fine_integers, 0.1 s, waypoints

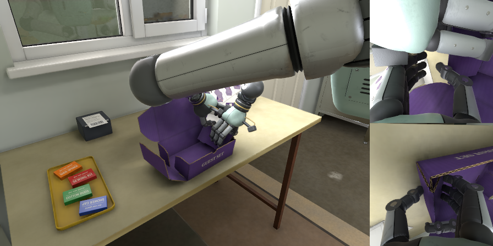R 468 -68 45, 29 30 -91, 11 93 34, 34, tips 0 -24 143, 23 30 145, 0 28 146, -23 26 146. L 527 -112 105, -8 -66 -75, 21 72 -66, 19, tips 0 18 145, 23 -18 146, 0 -18 147, -23 -18 146. Base. Camera 35 621 544, 59 -66 -46, -75 -66 -2
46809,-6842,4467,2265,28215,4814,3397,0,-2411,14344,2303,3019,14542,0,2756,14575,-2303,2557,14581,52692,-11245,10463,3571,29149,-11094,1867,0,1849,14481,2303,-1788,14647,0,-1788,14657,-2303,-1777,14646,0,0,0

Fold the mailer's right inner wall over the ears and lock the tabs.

46539,-7295,2952,2196,28375,4623,1925,0,-1011,13844,2303,2119,14442,0,1757,14381,-2303,1662,14299,52690,-10950,9430,3567,29237,-10955,3882,0,3922,14772,2303,-1868,14653,0,-1776,14662,-2303,-1853,14652,0,13,4
